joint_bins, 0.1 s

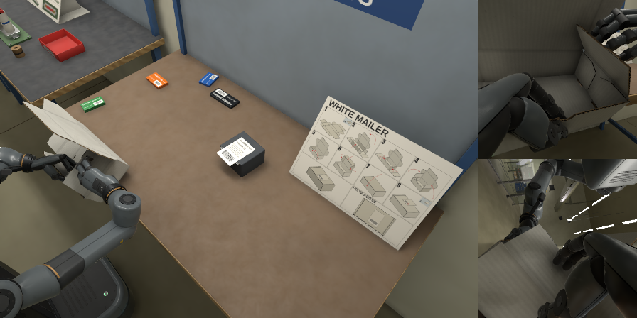R joints -9 43 -25 91 -51 72 24, 374 -122 973, 40 75 -53, -54 65 53, 64, tips 16 6 124, 27 85 124, 6 89 125, -16 87 121. L joints -39 19 -41 109 1 2 35, 310 4 877, 24 -70 -68, -95 -1 -32, 0, tips 17 -35 123, 24 -48 124, 6 -51 124, -13 -52 118. Torso joints 816. Base. Camera 285 -877 1811, 42 46 -78, 74 -68 0

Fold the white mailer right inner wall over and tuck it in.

125 128 127 136 119 112 134 172 128 128 128 128 128 128 128 128 128 128 128 128 128 128 128 128 128 128 128 0 128 128 128 128 128 128 128 128 128 128 128 128 128 128 128 128
